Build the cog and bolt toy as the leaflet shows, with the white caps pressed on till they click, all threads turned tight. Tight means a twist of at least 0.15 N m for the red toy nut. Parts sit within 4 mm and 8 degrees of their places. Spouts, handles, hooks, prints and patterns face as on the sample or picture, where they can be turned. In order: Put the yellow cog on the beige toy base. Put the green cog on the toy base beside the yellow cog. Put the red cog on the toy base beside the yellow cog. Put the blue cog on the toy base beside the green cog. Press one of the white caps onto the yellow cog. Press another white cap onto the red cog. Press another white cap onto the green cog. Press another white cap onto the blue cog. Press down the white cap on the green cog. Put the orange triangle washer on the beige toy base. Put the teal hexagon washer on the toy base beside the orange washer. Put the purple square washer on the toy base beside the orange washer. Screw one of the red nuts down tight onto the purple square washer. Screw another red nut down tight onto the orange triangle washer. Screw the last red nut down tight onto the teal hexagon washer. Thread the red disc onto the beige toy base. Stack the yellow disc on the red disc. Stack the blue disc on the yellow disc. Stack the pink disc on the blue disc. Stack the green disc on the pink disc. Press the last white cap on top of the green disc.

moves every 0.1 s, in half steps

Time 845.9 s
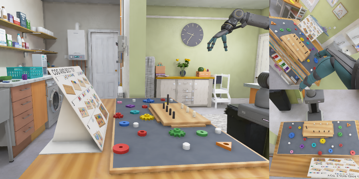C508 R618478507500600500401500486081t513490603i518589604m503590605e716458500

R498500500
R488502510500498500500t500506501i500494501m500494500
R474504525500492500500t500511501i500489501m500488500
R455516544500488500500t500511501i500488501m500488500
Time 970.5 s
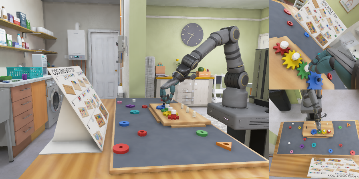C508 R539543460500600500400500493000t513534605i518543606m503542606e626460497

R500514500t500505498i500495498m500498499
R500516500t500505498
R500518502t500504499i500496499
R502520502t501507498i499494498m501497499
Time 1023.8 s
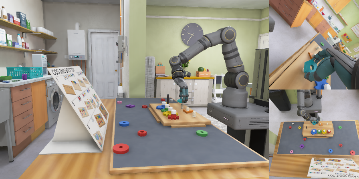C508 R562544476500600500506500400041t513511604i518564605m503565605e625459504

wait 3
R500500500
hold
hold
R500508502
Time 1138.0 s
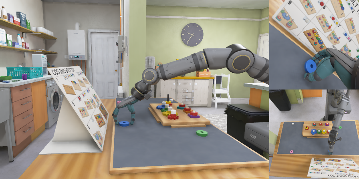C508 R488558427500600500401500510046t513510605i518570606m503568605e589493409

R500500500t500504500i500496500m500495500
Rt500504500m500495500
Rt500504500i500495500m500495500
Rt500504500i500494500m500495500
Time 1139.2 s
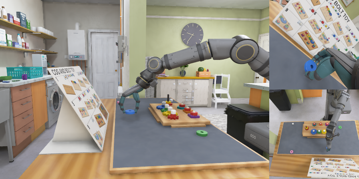C508 R495546435499600501400499507034t513515604i518563606m503561605e595483412

R577460592500494498500t501513498e548442541
R580466593500494498500e548450541
R580472593500494498500e545460539
R580476595500494500500
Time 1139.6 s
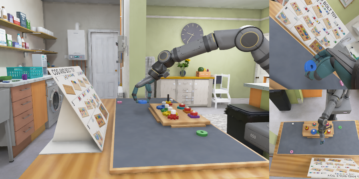C508 R510540452500600500400500504034t513515605i518562605m503561605e604474419

R580478595500494500500
R580480595
R580484595500496498500
R580486595500494498500
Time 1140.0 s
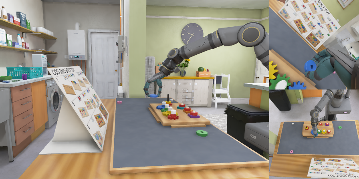C508 R524536469500600500400500501034t513515605i518562605m503561605e611469426

R581490597500494498500
R581492597500494500500
R578496594500494500500
R572500585500494500500
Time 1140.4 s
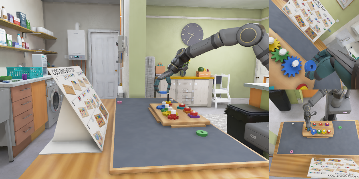C508 R539534487500600500400500496034t513515605i518562605m503561605e616469434

R555504566500494500500
R536508543
R519506522500496498500
R508504510
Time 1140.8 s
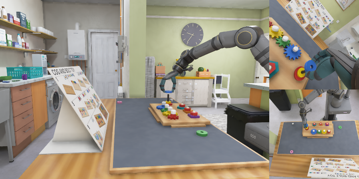C508 R547535496500600500400500493034t513515605i518562605m503561605e617470439

hold
hold
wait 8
R498500498
R498500498500500502500
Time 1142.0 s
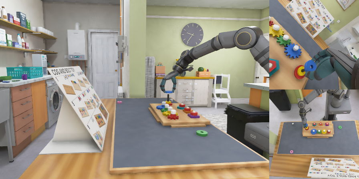C508 R548536497500600500400500493034t513515605i518562605m503561605e617471439

hold
hold
hold
R497506503
R495514503t500513498i500492499m501495499
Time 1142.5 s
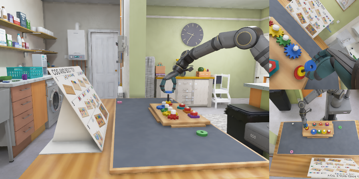C508 R547536497500600500400500493034t513515605i518562605m503561605e616471440

R495520503
R498524500
R500536500
R498548498
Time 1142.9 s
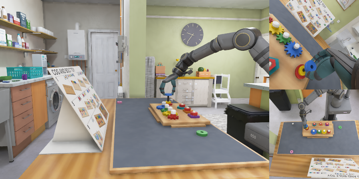C508 R547541497500600500400500493034t512515605i518562606m504561605e616472440

R498546500
R498534500
R498522500
hold
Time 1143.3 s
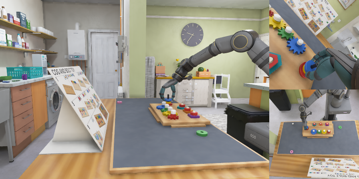C508 R547548497500600500400500493034t512514605i518562606m504561605e615474442

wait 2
Rt501510498i500495499m500497499
Rt500504500i500498500m500499500
Rt500499500i500501500m500501500
R500496500t500499500i500502500
R500478500t500499500i500502500m500502500
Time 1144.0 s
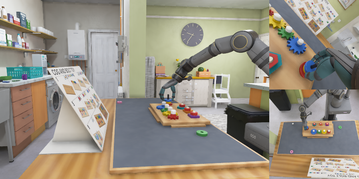C508 R547548497500600500400500493038t512512605i518563606m504562605e615474442

R500458498t500498500i500503500m500503500
R494444493500502500500t500495500i500506500m500507500
R486444483500504500500t500493500i500509500m500509500
R464458457500508498500t500495500i500507500
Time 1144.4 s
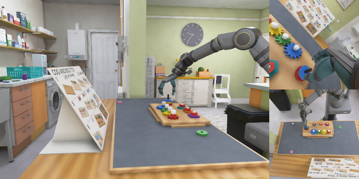C508 R545538495500600500400500494050t512507605i518571606m504570606e616471439

R441474429500510500500
R425490408500510500500
R419496401500508500500t501500500
R417502399500508500500e473500451
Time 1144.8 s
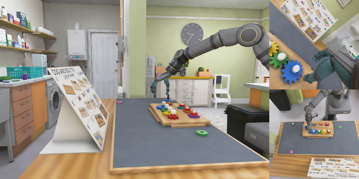C508 R532536479500600500400500500054t513506605i518573606m504572605e614469432

R415502400500508500500
R414506398500508500500
R417508400500506500500
R417510399500506500500
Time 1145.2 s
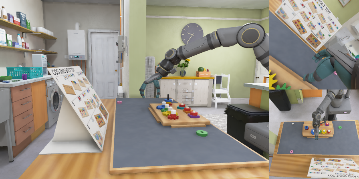C508 R517537461500600500400500505054t513506605i518573606m504572605e608471423

R417510400500508500500
R417512400500508502500
R419514399500508502500
R419518401500508502500
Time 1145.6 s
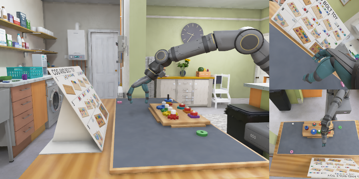C508 R502540443500600500400500510054t513506605i518573606m504572605e600476415

R419522403500508500500
R422530406500508500500
R428536413500508500500
R447538436498508502500
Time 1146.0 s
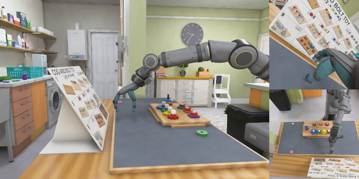C508 R488545426501600500401501515054t513506605i518573606m504572605e591489408

R467536460498506502500
R486522483
R495510495500502500500
hold
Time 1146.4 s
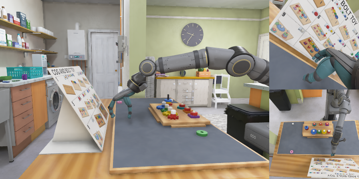C508 R485550422500600500402500517054t513506605i518573606m504572605e588496407

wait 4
R500498502
hold
hold
R500498502 B500498500
B500491500
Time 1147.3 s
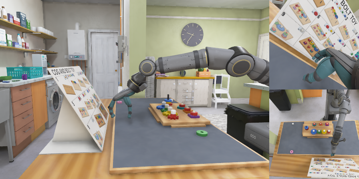C508 R485549423500600500402500518054t513506605i518573606m504572605e588496407

B500482500
B500472500
B499463500
B499454500
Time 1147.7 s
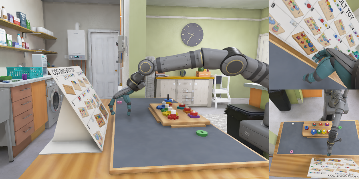C508 R484549433500600500402500518054t513506605i518573606m504572605e587496418

B499447500
B500441500
B500436499
B499433499
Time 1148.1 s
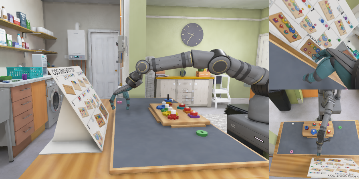C508 R482549458500600500402500518054t513506605i518573606m504572605e585496442

B499430500
B499429500
B500430500
B500432500
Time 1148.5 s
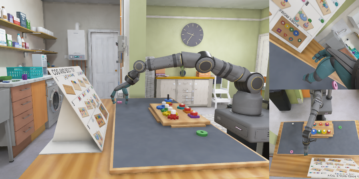C508 R480549488500600500402500518054t513506605i518573606m504572605e583496472

B500435500
B499440500
B499446499
B499453499
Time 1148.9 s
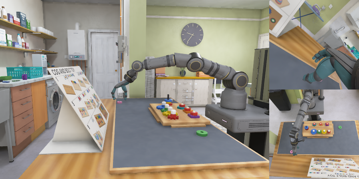C508 R478549514500600500402500518054t513506605i518573606m504572605e581496498

B500461500
B500469500
B500479500
B500489500
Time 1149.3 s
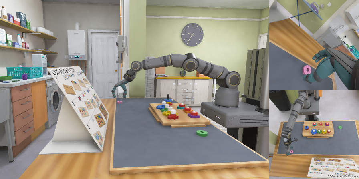C508 R477549528500600500402500518054t513506605i518573606m504572605e580496512

hold
hold
hold
hold
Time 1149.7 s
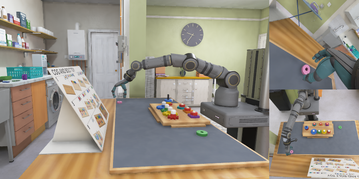C508 R477549529500600500402500518054t513506605i518573606m504572605e580496513

hold
R498518502t500504500i500497500m500496500
R499534504500502500500
R499544504i500497500
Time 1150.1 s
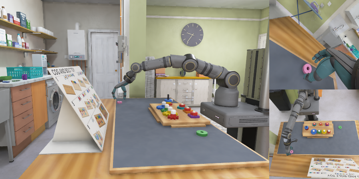C508 R477553529500600500402500518048t513509605i518570606m504569606e580497513

R501538504t500501500i499500500m500499500
R500526502t500505499i499497499m500497499
R500512502t499500500i500500499m500499500
R500504500t500505500i500496500m500498500
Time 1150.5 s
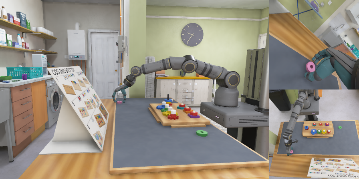C508 R477558529500600500402500519044t513511605i518569605m504567605e579498513

Rt500499500i500500501m500501500
hold
Ri500501500
hold
Rt500503500i500498499m500497500
R500500502t500505500i500495500m500495500
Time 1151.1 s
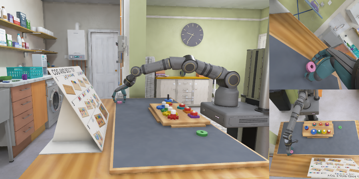C508 R477558529500600500402500519042t513512605i517567605m504566605e579498512

Rt500505500i500495500
Rt500505500i500495500m500495500
R500500502t500504500i500495500m500495500
Rt500504500i500495500m500495500
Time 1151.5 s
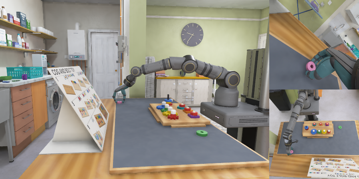C508 R477558529500600500402500519030t513517605i517561605m504560605e579498513

Rt500504500i500495500m500495500
Rt500504500i500495500m500495500
Rt500499500i500497500m499500500
Rt500505499i500498499m500500499
Rt500510498i500496499m500498499
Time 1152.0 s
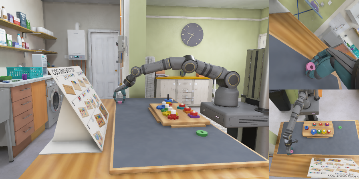C508 R477558529500600500402500519027t513518605i517557605m503557605e579498513

Rt501514497i500494498m500496499
Rt501510497m500497499
R500500500t501510498i500493499m500495499
hold
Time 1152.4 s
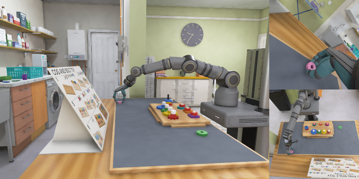C508 R477558529500600500402500519024t513521604i518557605m503558605e579498513

hold
hold
hold
R502482500500502500500t501511498i499493498
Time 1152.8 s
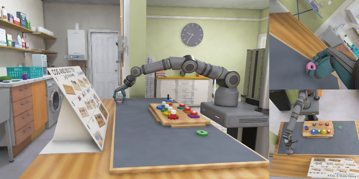C508 R477558529500600500402500519024t513520604i518556606m503557605e579498513

R505460497t501512497
R519436485500506500500
R537424473500508500500m501495498
R558424456500510500500
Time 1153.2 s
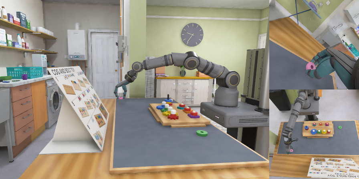C508 R480549527500600500402500522023t513521604i518556605m503557605e582491509

R572434447500512500500
R581446441500512500500
R585454438500512500500
R588462435500510498500
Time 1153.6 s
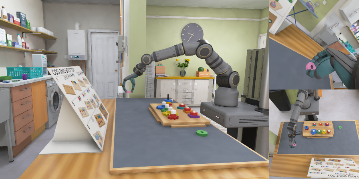C508 R493538517499600500404499529023t513520604i518556605m504557605e596476499

R590470433500510498500
R592476433500510498500
R592480433500512498500e587466460
R588486435502512498500e582474463
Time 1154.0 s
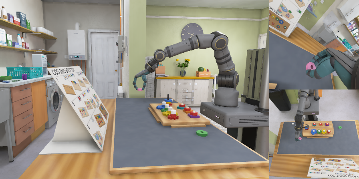C508 R510533504499600500406499535023t513520604i518556605m504557605e612467492

R579492440502512498500
R559500454502512498500
R541506471500510500500
R519506485
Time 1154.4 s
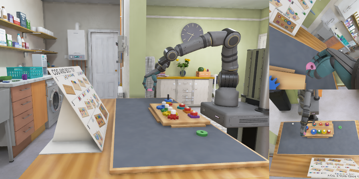C508 R522533495500600500409500541023t513520604i518556605m504557605e623465488

R507504494500504500500
hold
hold
hold
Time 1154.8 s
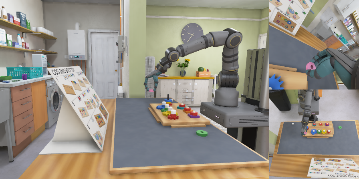C508 R523533494499600500410499543023t513520604i518556605m504557605e623465487

B496500500
B483500500
B467501500
B455502500
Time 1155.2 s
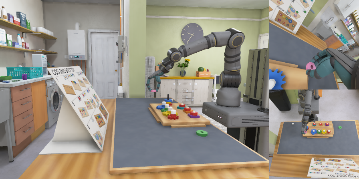C508 R529534495500600500410500543023t513520604i518556605m504557605e630465487

B452502499
B457501499
B470500500
B486500500
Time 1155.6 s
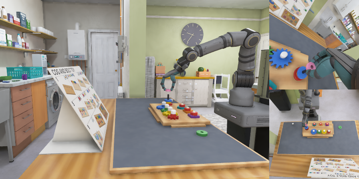C508 R549533496499600500410499543023t513520604i518556605m504557605e648465488

hold
hold
hold
hold
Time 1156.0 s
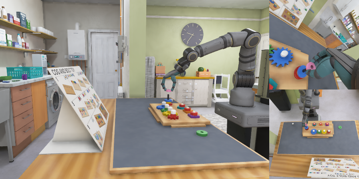C508 R548533496500600500410500543023t513520604i518556605m504557605e648465488

hold
hold
R497500507
R496502509
R496508509500502498500
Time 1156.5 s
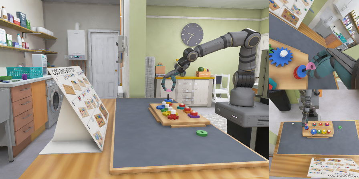C508 R547533497500600500410500543023t513520604i518556605m504557605e648465488

R497514507
R499512504
R500508502
hold
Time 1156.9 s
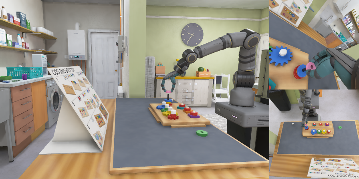C508 R547535497500600500410500544023t513520604i518556605m504557605e647465488

hold
hold
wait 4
R496508501
R494514501500498500500
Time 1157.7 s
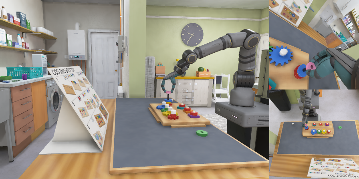C508 R547536497500600500410500544023t513520604i518556605m504557605e647466488

R494520501
R497520503
R500528500
R500536502
